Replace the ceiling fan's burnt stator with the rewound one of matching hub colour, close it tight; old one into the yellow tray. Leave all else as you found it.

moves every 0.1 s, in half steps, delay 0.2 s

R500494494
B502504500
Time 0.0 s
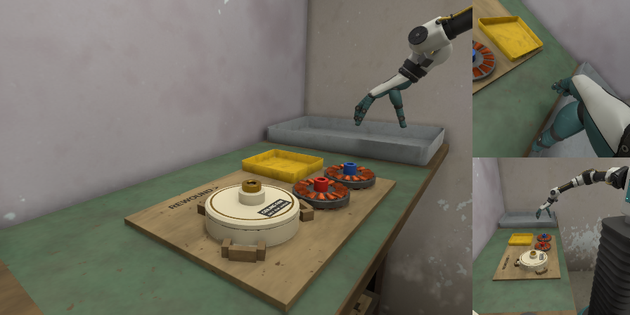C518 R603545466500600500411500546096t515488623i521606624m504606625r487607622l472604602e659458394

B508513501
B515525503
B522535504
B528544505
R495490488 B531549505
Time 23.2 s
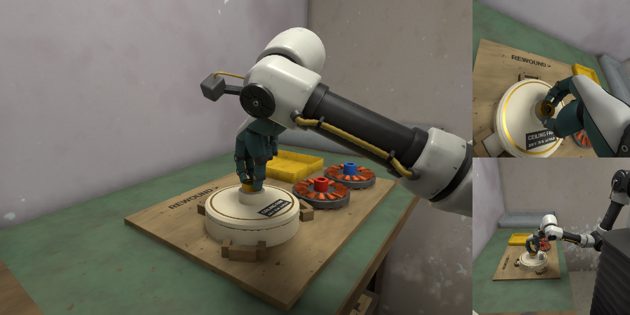C518 R507552376500600501450500587025t514529624i525570625m506568625r490540559l479540554e585532318

R496496493497396500500t503514496i499490498m500492497r500501499
R498496491497398500500t503513497l500501499
R498496491497402500500t504519495i498488497m500490496r500501499l500501499
R498498491497402500500t505523493i498487497m500488496r499501499
R500498492496404501500t506524492r499501499
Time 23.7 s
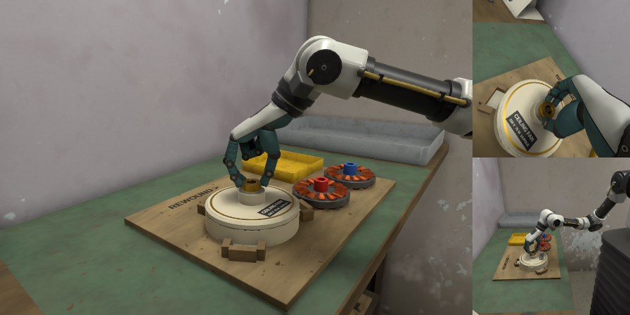C518 R506552376501600501400501510026t513528624i524569625m505569625r490541557l478541552e602515344

R500496492496402501500t507524492r499502499
R500496492497398500500t507523492i499490497m501490496
R500498492499392499500t507522493r500501500
R501496489499396499500t506521494m501491497
R502496487496432498500
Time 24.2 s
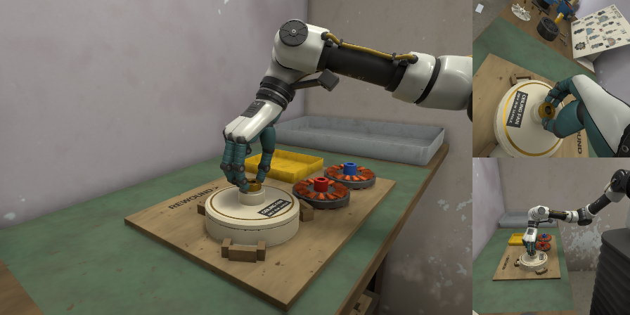C518 R506552376500600501430501429026t513527624i524568625m505567625r489543556l478542551e583513351

R503496489t505525492i498490497
Rt504524492m500493497
Rt504522493i498492498m500494497
Rt504521494i499493498m500494498
Rt502510498i500497499m500497499
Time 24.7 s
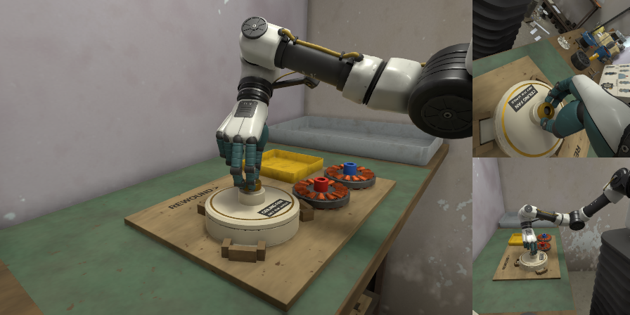C518 R505551376499600500463500407026t515525624i524567625m506566625r490543556l478542551e572513350

R503498492500502497500t501500500i501500500m500499500
R503498492500506497500t500498500i500502500m500502500
R503498492499510499500t501497500i500505500m500504500
R503498494499538499500t501496500i500506500m500507500r500498502l500499502
R503500497499576499500i500504500r500499503l500499503
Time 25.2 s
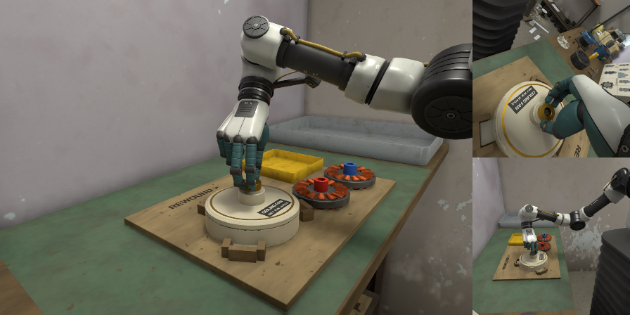C518 R506551375499600500460500409033t514521625i524569625m505568625r490543556l478542551e574513350

R503500497499600499500t501499499m501503500r500498507l501498506
R503498497500604500500m501501500r500500505l501499504
R502496496500604500500t500501500r500499503l500500503
R499496496500598500500r500500502l500500502
R497498497500596500500r500500502
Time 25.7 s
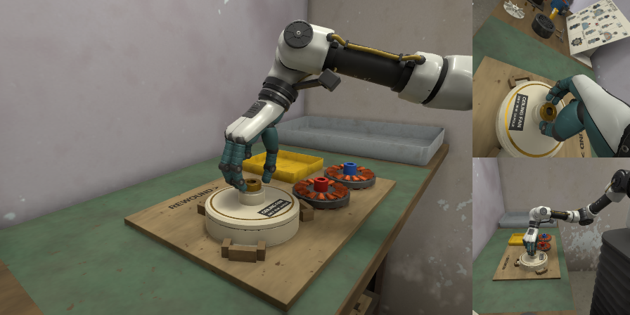C518 R506551375501600500406501466039t515519624i524573625m506573625r490541562l478540557e598512350

R497500497501598501500r500500502
R497500497501602501500r500500502l501500501
R499498499500604500500
R499498499501606499500r500499501
R499498499500608497500r500499501l500499501
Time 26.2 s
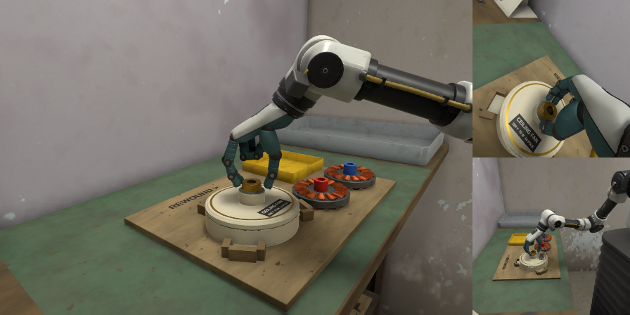C518 R506551375499600499414500552039t515520624i524573625m506574625r490541565l479540559e597525331

R499500499500612497500
R499500499500612497500
R499500496500614497500
R499498496500614497500
R497498497500608497500
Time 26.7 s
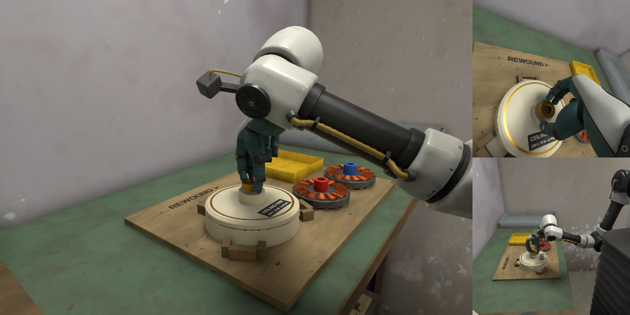C518 R506551375499600500496500600039t515520624i524573625m506574625r490540566l478539560e569534308

R497496497500576497500
R499496496500534497500
hold
hold
hold
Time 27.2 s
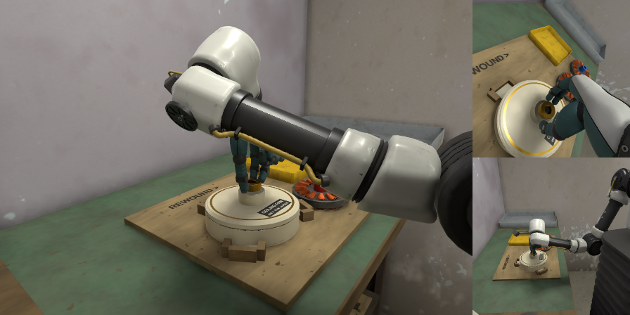C518 R506552375500600500548500588039t515520624i524573625m506574625r490540566l478539560e555530308

Rt500505500i500496500m500495500
hold
Rt500505500m500495500
Rt500505500i500502500m500501500
Rt501509498i499496500m500496499r500500499l501500499
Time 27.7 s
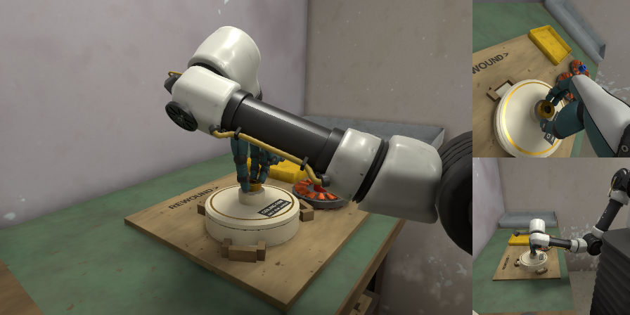C518 R506551375500600500548500588031t515524624i524571625m506570625r490540566l478539560e555530308

Rt503525491i498487497m499487495r500500497l501501498
Rt505539482i498478494m499479491l501500497
Rt505539480i498477492m499478490r500500497l501500497
R501496499500486500500t505539480i497476492m499478490r500500497l501500497
R501496499500454500500t504537482i497477493m499479491r500500497
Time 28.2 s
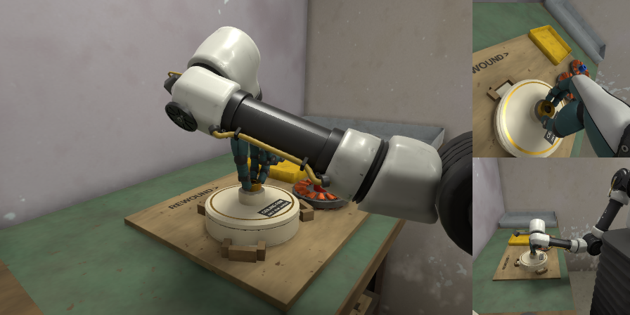C518 R506551375500600500548500588025t515529623i524571625m506568625r490540563l479539557e555530308

R501498499500420500500t504536483i497478493m500480492r500500497l500500498
R500498497500398500500t504533485i498480494m501482493r500500497l500500498
R499498499500386500500t503528489i498483496m501485495l500500498
R497498497500382500500t503524491i498485496m500487495r500501497l500501498
R496498496501384501500t502520493i498487497m500488496
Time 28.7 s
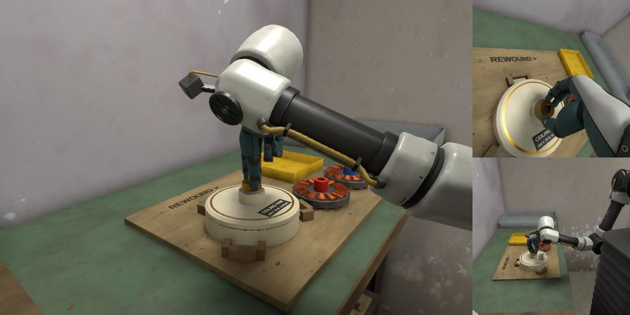C518 R507551375500600500480500598025t515529624i524571625m506568625r490540559l479539553e572534310

R496498496499388501500t502517495i498488497m500489496l500501499
R496498493499394501500t502516496m500490497r500501499l500501499
R496498493499398501500t503515496i498490498
R498498491497398500500t504518494m500489496r499502499l500501499
R499498493497402500500t506520494i499490498
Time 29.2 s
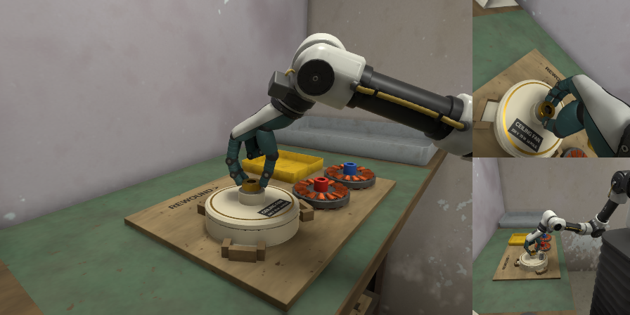C518 R506551376500600501407500536026t512527624i524569625m506568625r490541557l478541551e599522335

R499498493497402500500t506523493i499488497m500487495
R500498492497404500500t507526491i499487496m500486494
R500498492497402500500i498487496m500486495
R500498492497396500500m500487495
R500498492497392500500i498488497
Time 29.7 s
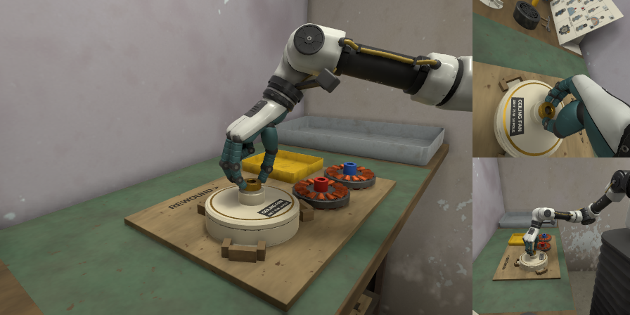C518 R506551376500600501413501451026t512527624i524568625m506568625r490542556l478542551e594512351

R502498490496396498500
R502496490497434497500t506526491i499489497m500489496
R503496489497474497500t506525492i499490497m500490496
Rt505524493i499491498m500492497
Rt505522493i499492498m500493497
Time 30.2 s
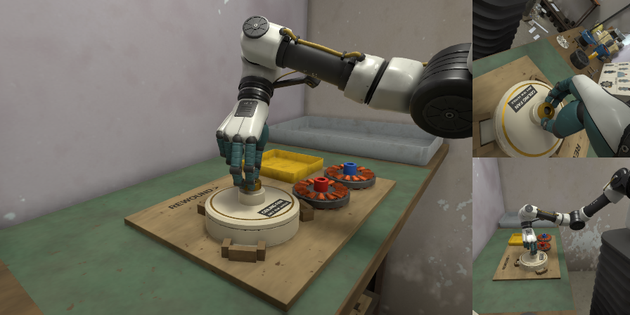C518 R505551376499600500463500407026t514526624i524568625m506566625r490542556l478542551e572513350

Rt505520494i499493498m500494498
Rt502510498i499497499m500497499
R503498492499504499500t501500500i500501500m501500500
R503498492499506499500t500498500i500503500m500502500
R505498493500510497500t501497500i500505500m500505500
R502500496500538497500t501496500i500505500m500507500r500499502l500499502
